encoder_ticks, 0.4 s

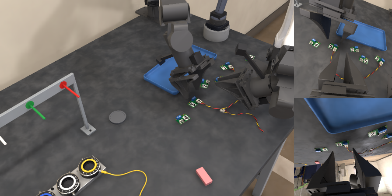R joints 54 53 49 50 68 -35, 355 182 41, -6 57 -82, -100 -10 0, 52. L joints -28 2 137 55 37 72, 300 245 86, 24 -78 -58, -96 -30 0, 18. Camera 871 606 652, -45 -56 -69, -74 67 -5
2667,2649,2609,2617,2819,1644,52,1729,2076,3611,2670,2467,2864,18

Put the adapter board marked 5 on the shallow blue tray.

2676,2665,2640,2570,2829,1650,52,1729,2076,3611,2670,2467,2864,18
